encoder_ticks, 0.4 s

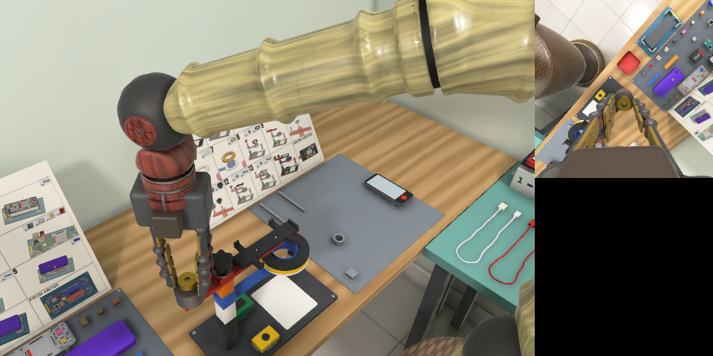R joints -32 -8 22 99 0 68 -103, 419 248 264, 0 0 -100, 70 71 0, 36. Torso joints 63. Base. Camera 32 440 795, 57 -52 -64, -67 -74 0
1679,1952,2297,3172,2049,2818,878,36,63,0,0,2048

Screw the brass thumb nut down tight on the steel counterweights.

1679,1952,2297,3172,2050,2817,273,36,63,0,0,2048
